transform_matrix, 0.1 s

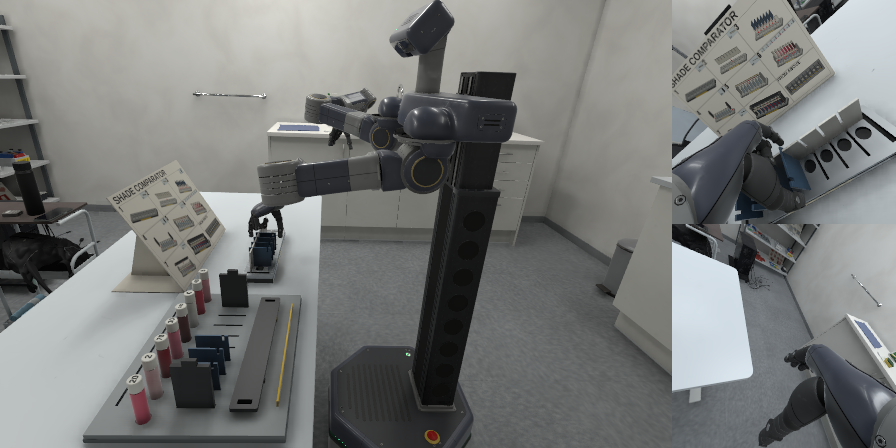R 222 -672 265, 0 0 -100, 77 -64 0, 96, tips 15 -12 123, 21 106 124, 4 106 125, -13 107 122, -28 104 102. L 472 -78 82, 0 1 -100, -100 -1 0, 52, tips 15 -1 125, 15 -92 126, 6 -43 72, -10 -41 63, -22 -40 57. Base. Camera 288 955 550, -3 -92 -38, -100 2 4
right matrix: 0.644 0.765 0.002 0.222 0.765 -0.644 0.000 -0.672 0.002 0.001 -1.000 0.265; gripper: 0.096; thumb: 0.015 -0.012 0.123; index: 0.021 0.106 0.124; middle: 0.004 0.106 0.125; ring: -0.013 0.107 0.122; little: -0.028 0.104 0.102
left matrix: 0.006 -1.000 0.000 0.472 -1.000 -0.006 0.006 -0.078 -0.006 0.000 -1.000 0.082; gripper: 0.052; thumb: 0.015 -0.001 0.125; index: 0.015 -0.092 0.126; middle: 0.006 -0.043 0.072; ring: -0.010 -0.041 0.063; little: -0.022 -0.040 0.057
base: 0.000 0.000 0.000

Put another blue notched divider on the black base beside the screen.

right matrix: 0.644 0.765 0.002 0.222 0.765 -0.644 0.000 -0.672 0.001 0.002 -1.000 0.265
left matrix: 0.006 -1.000 0.000 0.472 -1.000 -0.006 0.006 -0.078 -0.006 0.000 -1.000 0.083; thumb: 0.015 0.000 0.125; index: 0.015 -0.093 0.126; middle: 0.006 -0.044 0.073; ring: -0.010 -0.041 0.065; little: -0.022 -0.040 0.058
